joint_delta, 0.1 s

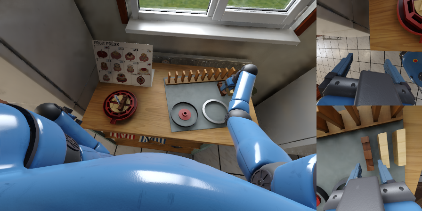R joints 20 41 56 6 -87 -33, 672 -409 72, 20 4 -98, 22 -98 0, 50. L joints 55 -3 137 0 -110 -70, 287 512 168, 23 33 -92, -21 -90 -38, 94. Torso joints 658. Base. Camera 95 8 785, 47 6 -88, 12 -99 0

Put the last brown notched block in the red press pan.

R499502486500512499500 B500500500
